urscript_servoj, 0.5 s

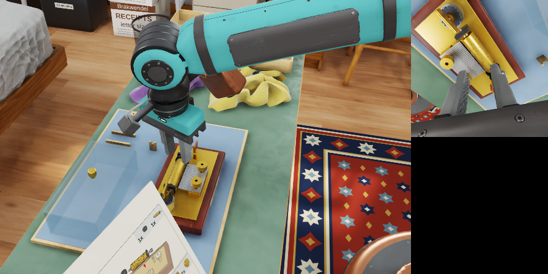R joints -15 7 101 -7 76 121, 686 140 117, -4 -14 -99, 97 -25 0, 30. Camera 429 680 662, 27 -71 -65, -93 -37 2
servoj([-0.2628, 0.1231, 1.7622, -0.1251, 1.3269, 2.1178])
rq_move(186)

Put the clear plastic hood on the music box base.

servoj([-0.3268, 0.1709, 1.7002, -0.2603, 1.3213, 1.8285])
